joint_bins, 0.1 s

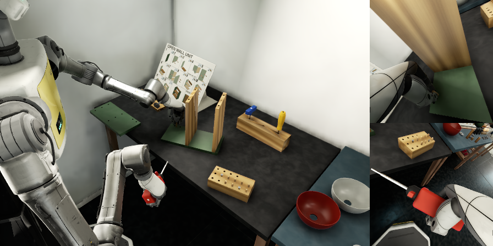R joints 15 27 -62 127 12 -110 107, 372 -85 827, -30 25 -92, 76 -52 -39, 0, tips 17 40 129, 24 58 132, 5 49 131, -11 58 130. L joints 14 53 -39 101 26 -48 41, 594 374 808, -1 0 -100, -99 11 1, 0, tips 17 -40 134, 17 -61 135, 7 -47 74, -11 -45 66. Torso joints 822. Base. Camera 313 -802 1736, 21 76 -61, 96 -26 0

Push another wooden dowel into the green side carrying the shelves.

128 128 128 128 128 128 128 0 128 128 127 128 128 128 128 128 128 128 128 128 131 128 127 124 131 130 126 0 128 128 128 128 128 128 128 128 128 128 128 128 128 128 128 128
